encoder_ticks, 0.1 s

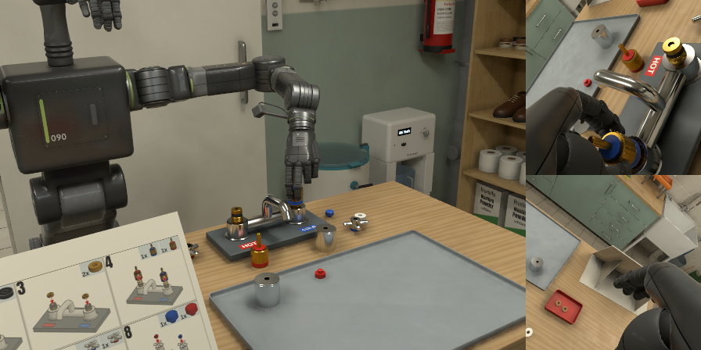R joints 139 4 -76 64 -89 107 -118, 436 39 1341, 0 0 -100, 100 0 0, 96, tips 15 -12 123, 21 106 124, 4 106 125, -13 107 122, -28 104 102. L joints 111 83 -108 101 103 -53 -20, 463 408 941, 0 0 -100, -84 55 0, 26, tips 14 -27 124, 24 -67 126, 7 -68 125, -10 -42 57, -22 -41 51. Torso joints 260. Camera 1453 -177 1402, -84 43 -34, 46 88 -4
3631,2091,1183,2780,1036,3260,701,96,15,-12,123,21,106,124,4,106,125,-13,107,122,-28,104,102,3306,2991,817,3194,3222,1448,1822,26,14,-27,124,24,-67,126,7,-68,125,-10,-42,57,-22,-41,51,260

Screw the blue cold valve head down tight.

3632,2091,1183,2778,1036,3260,700,96,15,-12,123,21,106,124,4,106,125,-13,107,122,-28,104,102,3331,2926,766,3063,3454,1344,1433,11,18,-56,113,21,-48,120,6,-52,119,-11,-43,56,-21,-41,51,259
